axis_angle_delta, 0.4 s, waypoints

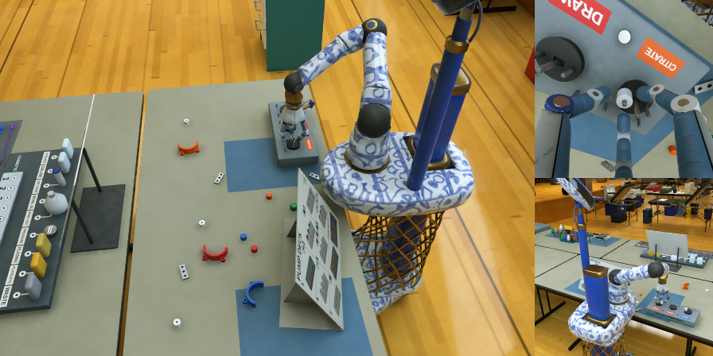R 286 -238 892, 0 -1 -100, 1 100 -1, 37, tips 0 -27 147, 23 13 147, -23 13 147. Base. Camera 542 1174 2166, -7 -68 -73, -99 12 -1

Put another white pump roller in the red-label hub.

position: 5.1 4.5 4.8; rotation: -0.44 0.21 0.87 0.1; gripper: 4.8; thumb: 0.0 -0.6 0.0; index: 0.5 0.3 0.0; middle: -0.6 0.3 0.0
base: 0.0 0.0 0.0
